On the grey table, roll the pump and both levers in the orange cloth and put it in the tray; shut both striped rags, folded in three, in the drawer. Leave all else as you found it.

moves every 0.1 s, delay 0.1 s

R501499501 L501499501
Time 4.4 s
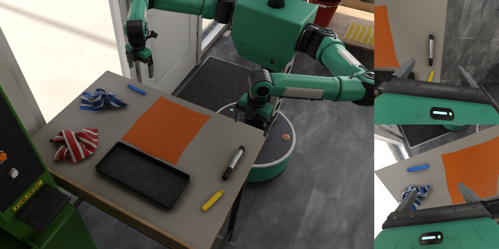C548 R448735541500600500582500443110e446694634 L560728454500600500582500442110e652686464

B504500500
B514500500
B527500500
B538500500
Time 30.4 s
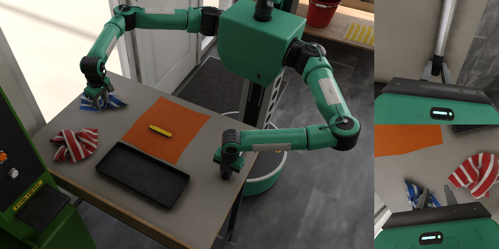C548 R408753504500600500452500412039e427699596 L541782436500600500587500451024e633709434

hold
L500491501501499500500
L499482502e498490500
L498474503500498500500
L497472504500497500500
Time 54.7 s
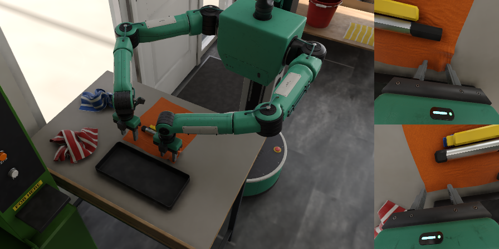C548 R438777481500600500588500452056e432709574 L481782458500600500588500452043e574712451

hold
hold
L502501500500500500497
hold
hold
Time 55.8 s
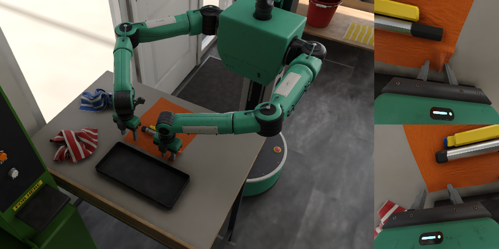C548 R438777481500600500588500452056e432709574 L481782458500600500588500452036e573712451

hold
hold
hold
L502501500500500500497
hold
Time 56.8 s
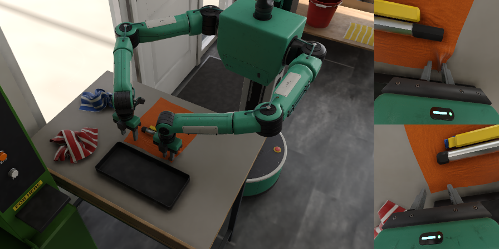C548 R438777481500600500588500452056e432709574 L481782458500600500588500452025e574712451

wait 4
L502501500501500500495
hold
L502501500500500500500
hold
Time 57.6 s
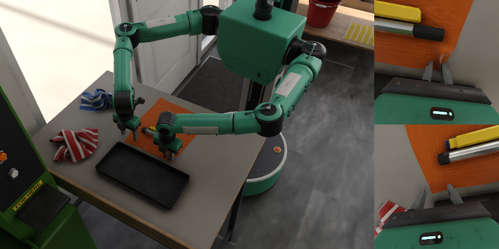C548 R438777481500600500588500452056e432709574 L482782458500600500588500452020e574712451

L501501500500500500496
hold
hold
hold
L502501500500500500495
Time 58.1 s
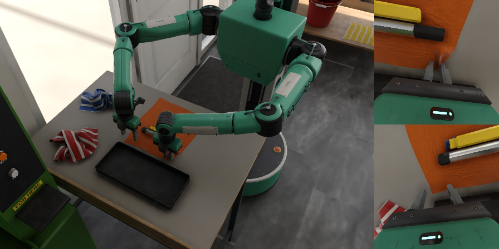C548 R438777481500600500588500452056e432709574 L481782458500600500587500452017e574712451

hold
hold
hold
L502501500500500500496
hold
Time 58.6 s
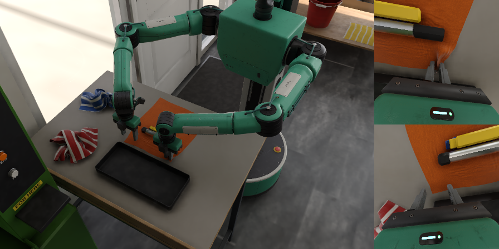C548 R438777481500600500588500452056e432709574 L482782458500600500587500451007e574712451

hold
hold
L501501501500500500495
hold
hold
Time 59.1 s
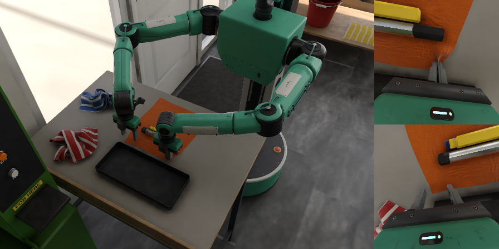C548 R438777481500600500588500452056e432709574 L482782458500600500587500451002e574712451

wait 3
R503501498500499501500 L501501500500500501500
R506504496500498501497 L501500500501500501500
R508506493501498500500 L501499501501500502500
R508506492500498500500 L501498501501500502500
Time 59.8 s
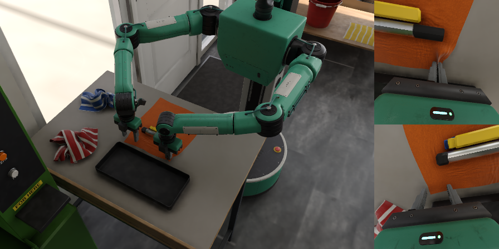C548 R440779479499600500589501453053e433710572 L481782458499600501587501451002e574712450

R507506494 L501497501501500502500
R505506497500499500500 L500497501501500502500
R503505498 L500496501501500502500
R502503499 L501496500501500502500
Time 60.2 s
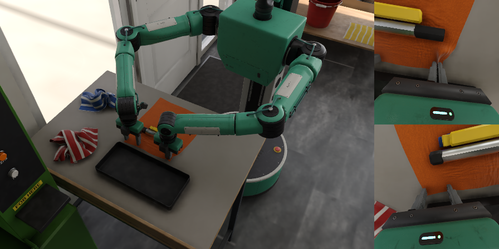C548 R442782477500600500589500455053e433712569 L481781458496600502587505451002e576713450

R501502500 L501497500501500502500
R501502501 L501498500501500502500
hold
L501499500
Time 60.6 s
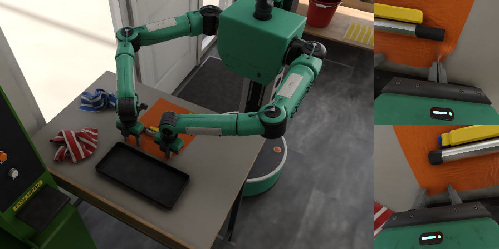C548 R442782477500600500589500455053e434712569 L481781458494600504587507451002e577713449

hold
hold
R501502501500500501494 L500499501
R501502501500500501490 L500499501501500501500
L499499501
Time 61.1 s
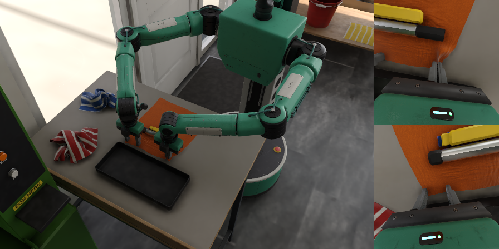C548 R442782477500600499589500455043e433712570 L481781458493600504587508452002e577713449

R501502501501500500497 L499499501
L499499502500500501500
R500502501500500501495
R500502501500500501500 L500499501501500502500
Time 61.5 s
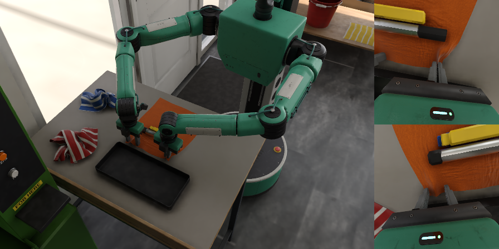C548 R442782477500600499589500455036e433712569 L480781459492600504587509452002e577713449

R501502501501500501496 L499499501
L499500501
R501502501500500500496 L498500502500500501500
hold
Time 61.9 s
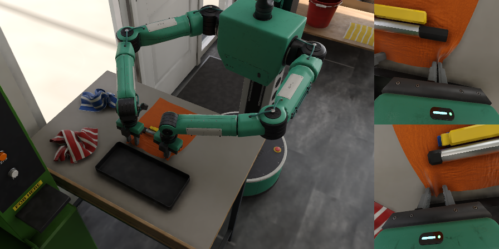C548 R442782477500600500589500455028e434712569 L479781459490599505587511452002e577714449

R500502501500500501496 L499499501501500501500
L499499501501500502500
R501502501501500500496 L499499501
L500499501501500501500
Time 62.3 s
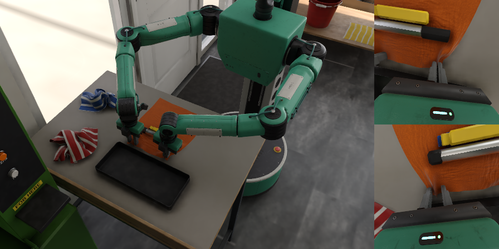C548 R442782477500600499589500455020e433712569 L478781459489599506587513452002e577714449

L499499502
hold
hold
R500502501500500501495
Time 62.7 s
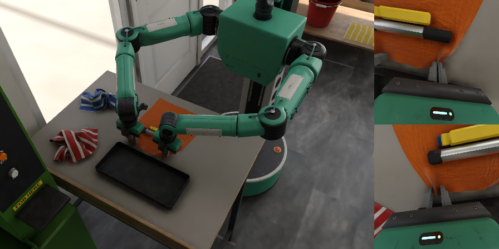C548 R442782477500600500589500455020e434712569 L478781460488599507587514452002e577714449

hold
hold
R500502501500500500496
hold
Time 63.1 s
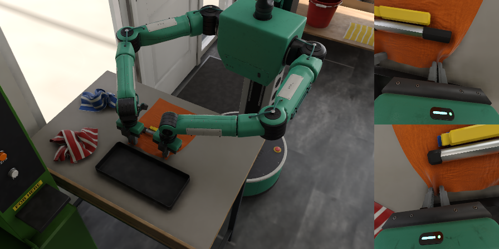C548 R442782477500600499590500455012e434712569 L478781460488599507587514452002e577714449

hold
R501502501501501501497
hold
R501502501500500500500
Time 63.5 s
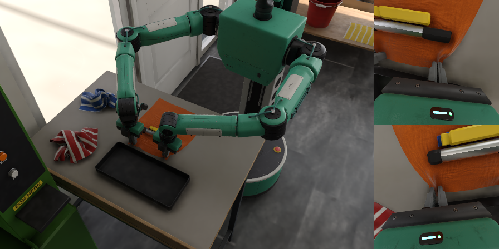C548 R442782477499600500589500455008e434712569 L478781460488599507587514452002e577714449

hold
R501502502500500500495
hold
R501502501
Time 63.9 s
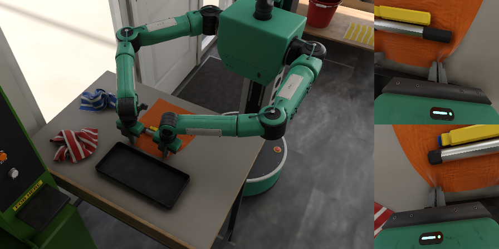C548 R442782477500600500589500455002e433712570 L478781460488599507587514452002e577714449

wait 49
R502497502499500500500 L502496501499499501500
R502492504498500500500 L502492502498499502500
R503486505496501500500e496492509 L503488503497500502500
R504483505495501500500 L504485504497500502500e502489498
R504482506495501500500 L504484504496499502500e503487498
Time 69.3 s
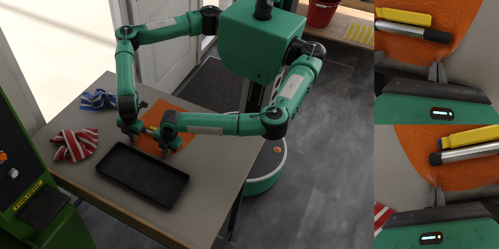C548 R442780478500600497589498455002e432710572 L478778461486599504587514452002e578713448

R504482506495501500500 L504485505496499503500
R505485508494501500500 L505488507496499503500
R506484509494501500500 L506486508495499503500
R508485511494501501500 L508485510495500503500
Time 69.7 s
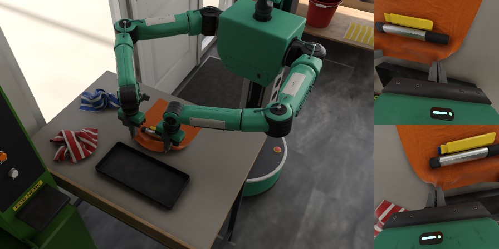C548 R444772481500599487588494453002e429707582 L480772463482598497587515453002e581706446

R508486512493502501500 L508486511495500503500
R508489513493502501500 L508489512495499503500
R508492514493501501500 L508493514494499503500
R509495514493500501500 L509496514494499503500
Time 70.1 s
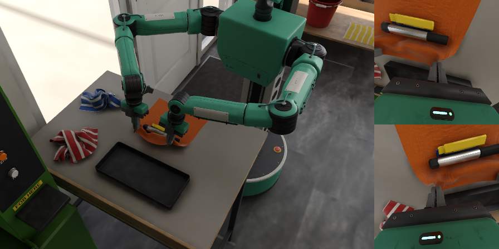C548 R446767486498597477587491452002e427706592 L483767468478597489587514452002e583701445

R510498515493501502500 L509498515494499504500
R511500516493501502500 L510500516493499504500
R511501516492501502500 L510501516493499504500
R509501514493501502500 L508500513494499503500
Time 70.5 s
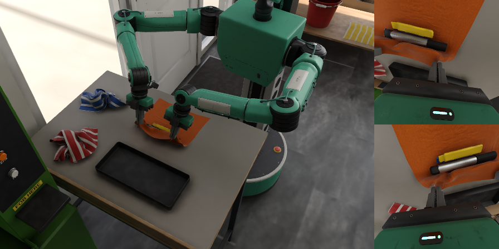C548 R450767493495594467587488452002e426707602 L487767474473594479587514452002e584698446

R507501511495501501500 L506500510496499502500
R504500505 L504499506498499502500
R502499502
hold
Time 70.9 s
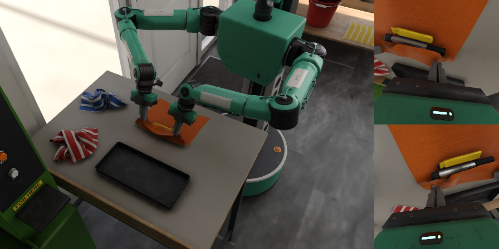C548 R452768497493592461587486452002e426708606 L488767478470592474587515453002e583698446

hold
R503500503496500503500 L503500504496500502500
R505500507493501505500 L505501507493499504500
R507500510490501505500 L507500510490498505500
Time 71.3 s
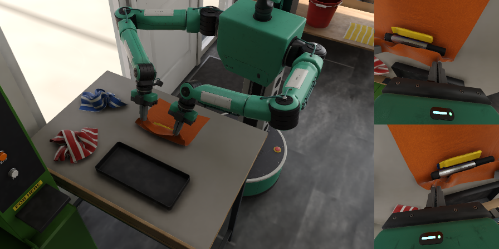C548 R452768497491590458587487453002e426709609 L489767479469590471587515452002e582697446

R507500511488502506500 L507500511488498506500
R508502512488502507500 L507501511488498507500
R508502511488502507500 L507502510488498507500
R507502510488502506500 L507502509488498507500
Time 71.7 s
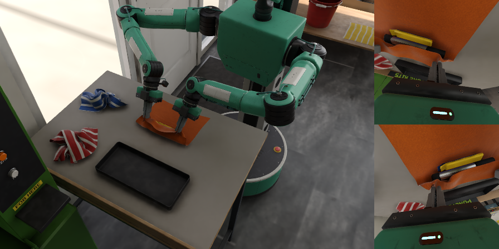C548 R454768501483582446587487452002e427712616 L491768483463582457587514452002e579696448

R507502510489501506500 L507503510489498506500
R507503510489501506500 L507503510489498506500
R507504509489502506500 L507504509489498506500
R505503507491502505500 L506503507491498505500
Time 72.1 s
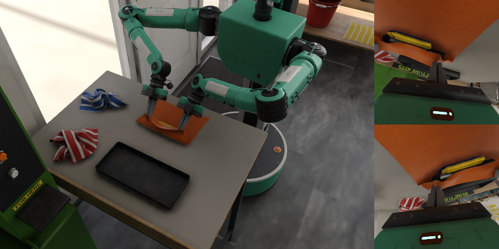C548 R457770506475570433587486453002e428716624 L494769487457570443587514452002e573696452

R504502506493501504500 L505503506493499504500
hold
R502500501499500501500
hold
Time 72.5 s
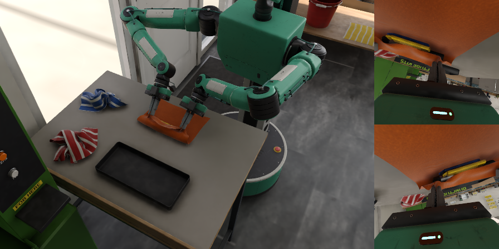C548 R458771508470561427587486453002e429720627 L495771489454561435587514452002e568697456

hold
hold
R502499503 L503499502
R502499505 L505500503
